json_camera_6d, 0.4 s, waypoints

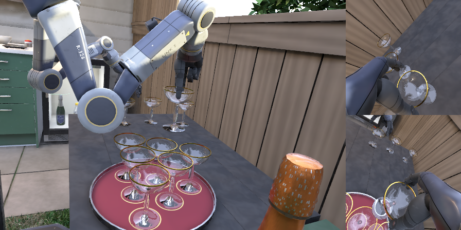R 19 -72 710, -12 95 31, 5 -30 95, 83, tips 15 -3 124, 23 96 125, 6 95 125, -10 43 56, -22 42 51. L -222 -101 1134, -13 95 29, -98 -8 -19, 96, tips 15 12 123, 24 -105 124, 7 -106 126, -10 -40 66, -22 -39 60. Base. Camera 1141, 13 -95 -30
{"right": {"position": [0.019, -0.072, 0.710], "rotation": [-0.992, -0.126, 0.011, 0.049, -0.301, 0.952], "gripper": 0.083, "thumb": [0.015, -0.003, 0.124], "index": [0.023, 0.096, 0.125], "middle": [0.006, 0.095, 0.125], "ring": [-0.010, 0.043, 0.056], "little": [-0.022, 0.042, 0.051]}, "left": {"position": [-0.222, -0.101, 1.134], "rotation": [0.153, 0.310, -0.938, -0.980, -0.077, -0.185], "gripper": 0.096, "thumb": [0.015, 0.012, 0.123], "index": [0.024, -0.105, 0.124], "middle": [0.007, -0.106, 0.126], "ring": [-0.010, -0.040, 0.066], "little": [-0.022, -0.039, 0.060]}, "base": [0.000, 0.000, 0.000]}

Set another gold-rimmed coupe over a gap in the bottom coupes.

{"right": {"position": [-0.012, -0.041, 0.592], "rotation": [-0.991, -0.106, -0.085, -0.049, -0.301, 0.952], "gripper": 0.069, "thumb": [0.015, 0.012, 0.126], "index": [0.024, 0.089, 0.126], "middle": [0.006, 0.086, 0.125], "ring": [-0.010, 0.043, 0.056], "little": [-0.022, 0.042, 0.050]}, "left": {"position": [-0.222, -0.101, 1.133], "rotation": [0.153, 0.312, -0.938, -0.980, -0.077, -0.186], "gripper": 0.095, "thumb": [0.015, 0.012, 0.123], "index": [0.024, -0.105, 0.124], "middle": [0.007, -0.107, 0.126], "ring": [-0.010, -0.040, 0.066], "little": [-0.021, -0.039, 0.059]}, "base": [0.000, 0.000, 0.000]}
